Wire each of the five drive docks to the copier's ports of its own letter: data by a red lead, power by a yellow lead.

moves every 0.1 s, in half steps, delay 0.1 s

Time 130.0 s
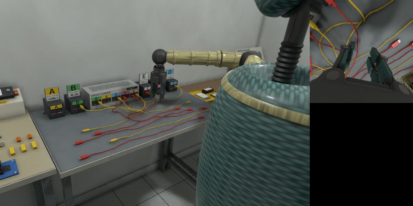C524 R508627562499600501590501456044e629570553

R548506493501536498500
R548506493499536497500
R549506492498536499500
R550506494500538500500
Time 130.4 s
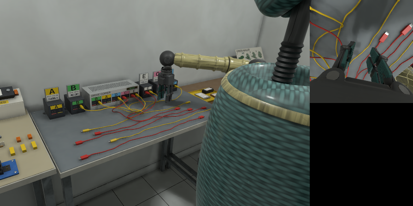C524 R519629561500600501574501433044e639579550

R550504494501538498500e544534480
R550504494501536498500e541534478
R543506493501528498500e533534480
R534502494500518500500e529530482
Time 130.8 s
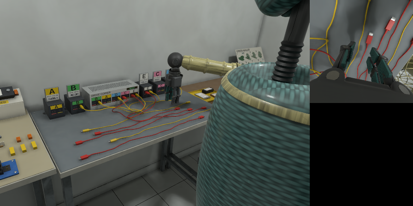C524 R530630561501600502554501416044e648588545

R521500496500510500500
R508500498
hold
hold
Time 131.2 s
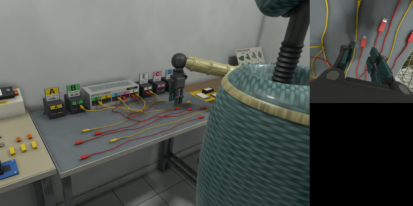C524 R533631560500600501551501414044e650590543

R503518499498486499480
R505536499498476499500
R506546497500482500500
R504544498
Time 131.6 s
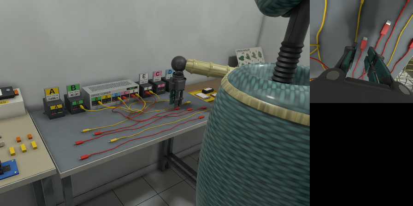C524 R534637560501600501560500420024e652591542

R503534499
R501522498
R499510497
R499502497
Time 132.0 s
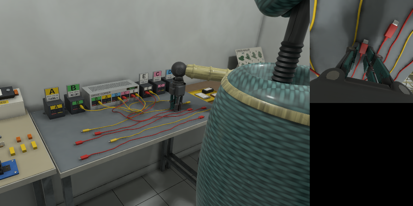C524 R534642560501600501561501420024e652592542

R499502497500500500476
hold
hold
hold
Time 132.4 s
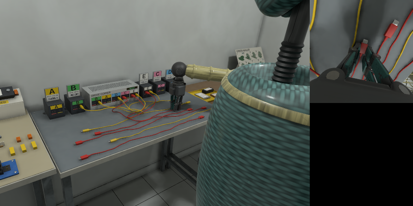C524 R534643560501600501561501420016e652592542

hold
hold
R498484499
R498466499
R499456502500496500500
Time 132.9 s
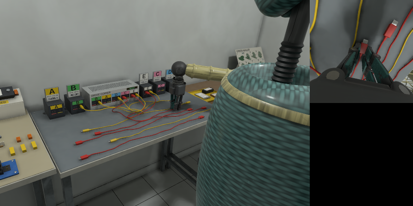C524 R534639560500600501561501420016e652591542

R497458505500490500500
R496462511500478500500
R493470517498468499500
R491478523500464500500
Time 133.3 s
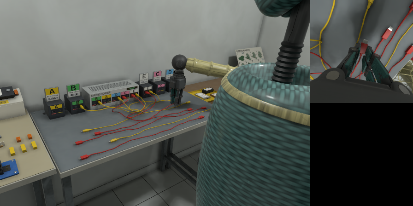C524 R533632563500600500572500431016e651590543

R490484529501464498500
R490486529501464498500
R490488529500464500500
R490490529502464501500
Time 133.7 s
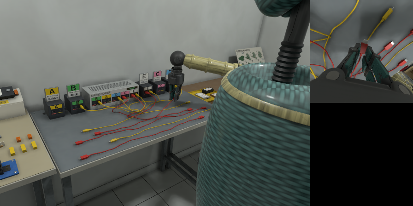C524 R531629569501600500588500453016e648587545

R490492529502464501500
R490494529500464500500
R490494529500464500500
R488494528502464501500
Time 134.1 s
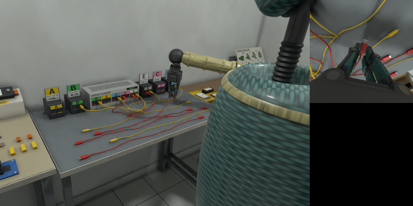C524 R529628576500600501598500479016e645584547

R488494528502464501500
R489494531500464500500
R490494529500464500500
R490494529502464501500
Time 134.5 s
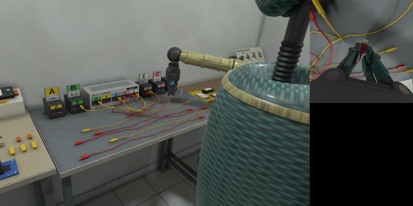C524 R527627583500600500600500506016e641581548

R488494528502464501500
R488494528500464500500
R488494528501464498500
R488496528503464499500
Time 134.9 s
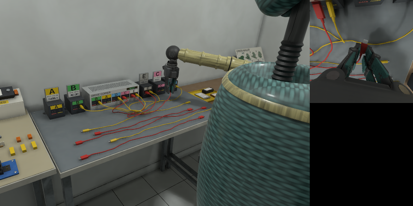C524 R525626590500600500594500533016e638577550

R489496526502464501500
R488496525500464500500
R486498529500466500500
R480502534502478501500
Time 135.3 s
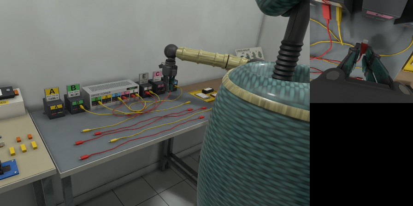C524 R522626597499600500582500557016e634574552

R478506538
R477516535
R477528528
R484530516
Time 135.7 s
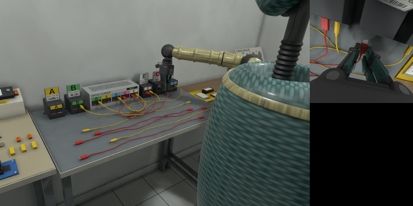C524 R517629606499600500580500560016e627569554

R493524505
R500514500500500500500
hold
hold
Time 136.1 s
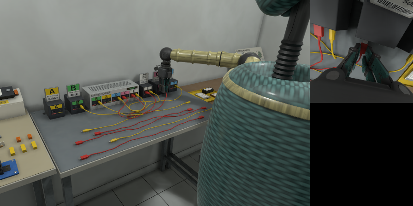C524 R516633607499600501580500560016e625568554

hold
hold
hold
R499502495
hold
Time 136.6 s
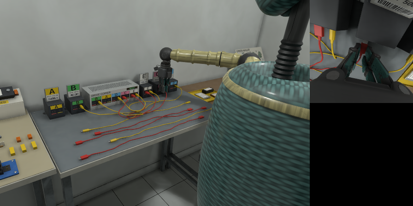C524 R516633606499600501580500560016e625568554

hold
hold
R498500499
R497500501
R495500504
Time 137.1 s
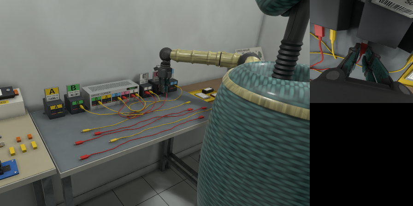C524 R516633607499600501580500560016e625568554

R494500506
R494500506
R494500506
R494500506
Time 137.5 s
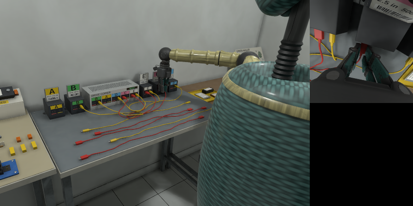C524 R515633608499600500580500560016e623567555

R492500509
R491500511
R491500511
R489500515
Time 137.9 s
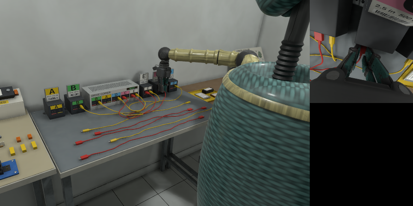C524 R514633609500600499580500560016e622566555

R488500516
R488500516
R499504502502500501500
R499502502
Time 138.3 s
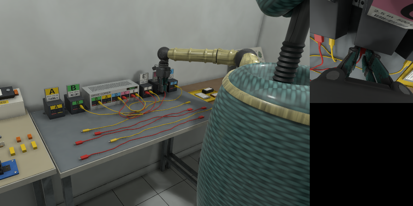C524 R514633609501600500580499560016e620565555

hold
hold
hold
R499502502
